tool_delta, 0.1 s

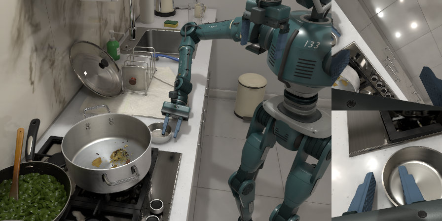R 16 766 974, -28 58 -77, -96 -10 27, 37. L 265 343 825, 0 100 0, 57 0 -82, 110. Camera 793, 0 56 83, 100 0 0

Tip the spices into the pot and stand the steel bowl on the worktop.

R510500485501501501522
